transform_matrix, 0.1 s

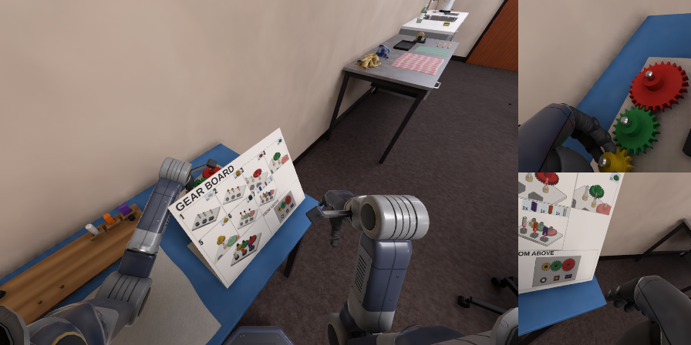R 387 -182 1010, 0 0 -100, 100 0 0, 96, tips 15 -12 123, 21 106 124, 4 106 125, -13 107 122, -28 104 102. L 590 261 892, 0 0 -100, -89 -46 0, 16, tips 15 -32 124, 24 -64 125, 5 -63 125, -10 -43 56, -22 -42 51. Base. Head 0 46. Camera 114 1 1477, 70 0 -72, 0 -100 0
right matrix: 0.000 1.000 -0.002 0.387 1.000 0.000 -0.001 -0.182 -0.001 -0.002 -1.000 1.010; gripper: 0.096; thumb: 0.015 -0.012 0.123; index: 0.021 0.106 0.124; middle: 0.004 0.106 0.125; ring: -0.013 0.107 0.122; little: -0.028 0.104 0.102
left matrix: 0.457 -0.889 -0.002 0.590 -0.889 -0.457 -0.001 0.261 0.000 0.002 -1.000 0.892; gripper: 0.016; thumb: 0.015 -0.032 0.124; index: 0.024 -0.064 0.125; middle: 0.005 -0.063 0.125; ring: -0.010 -0.043 0.056; little: -0.022 -0.042 0.051
base: 0.000 0.000 0.000
head: 0.002 0.799

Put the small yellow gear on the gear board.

left matrix: 0.457 -0.890 -0.002 0.590 -0.890 -0.457 -0.001 0.261 0.000 0.002 -1.000 0.892; thumb: 0.015 -0.031 0.124; little: -0.021 -0.041 0.052
